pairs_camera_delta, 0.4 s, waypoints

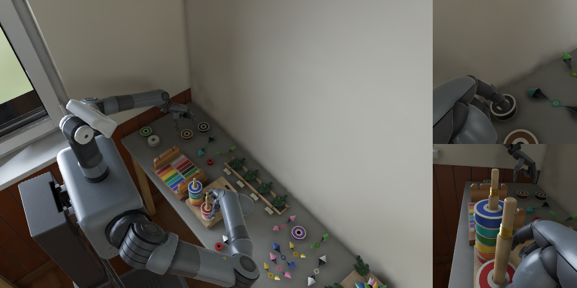R -29 261 1550, -47 62 63, -16 -76 63, 49, tips 17 2 124, 27 90 125, 6 44 71, -13 40 64. L -158 -98 1867, 18 82 54, -87 39 -30, 48, tips 16 -2 124, 28 -90 125, 6 -44 75, -13 -40 66. Camera 1479, -1 -62 -78

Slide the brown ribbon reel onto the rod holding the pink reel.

R: position x=+0 y=-55 z=-69 rotation rx=+0.0 ry=+0.0 rz=+0.0 grip=-1 thumb thumb_x=+0 thumb_y=+0 thumb_z=+0 index index_x=+0 index_y=+1 index_z=+0 middle middle_x=+0 middle_y=-1 middle_z=+3 ring ring_x=+0 ring_y=+0 ring_z=+3 | L: position x=+3 y=+23 z=+24 grip=-1 thumb thumb_x=+0 thumb_y=+0 thumb_z=+0 index index_x=+0 index_y=+0 index_z=+0 middle middle_x=+0 middle_y=+0 middle_z=+0 ring ring_x=+0 ring_y=+0 ring_z=-1
